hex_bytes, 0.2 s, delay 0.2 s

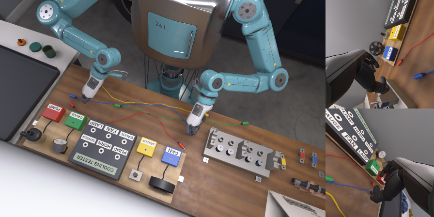R -276 791 406, -32 92 24, -53 3 -85, 20, tips 16 20 107, 18 67 108, 6 44 74. L 172 798 253, 25 92 -29, 65 6 76, 21, tips 17 -21 107, 17 -69 107, 6 -44 74. Base. Camera 927, 4 92 40, 100 -4 0

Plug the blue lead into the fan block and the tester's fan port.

6CD86F9D381A70F87BD7A7FD81F7F77ED8328188008008178EE8568F58607288BED5F8008008007FA7F780E800807810800800800
